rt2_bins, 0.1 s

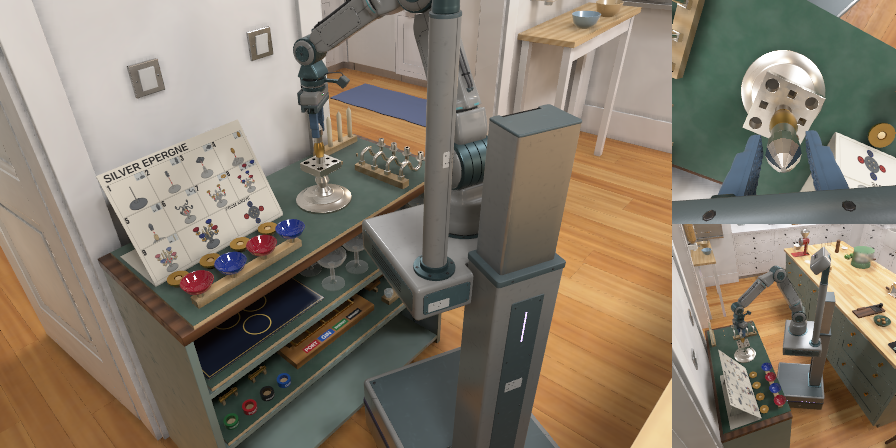R 469 221 240, -1 0 -100, -82 58 1, 38. Base. Camera -857 610 839, 79 -25 -55, -34 -94 -7

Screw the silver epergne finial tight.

0 129 128 128 128 129 171 167 128 128 128
